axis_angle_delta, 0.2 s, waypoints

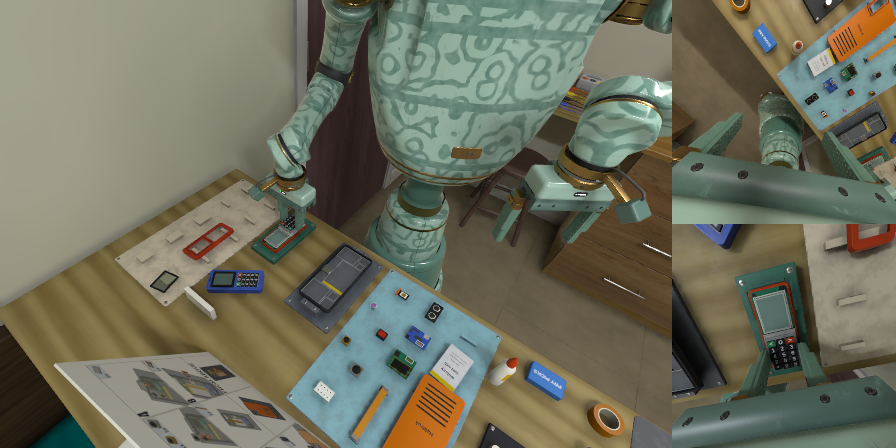R 115 -350 866, -1 0 -100, -63 -78 1, 39. L 343 60 1086, 0 0 -100, 0 -100 0, 110. Base. Camera 709 -303 1483, -69 7 -72, 3 100 7

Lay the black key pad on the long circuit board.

right position: 0.1 0.0 -0.6; gripper: 3.7
left position: 0.0 0.0 0.0
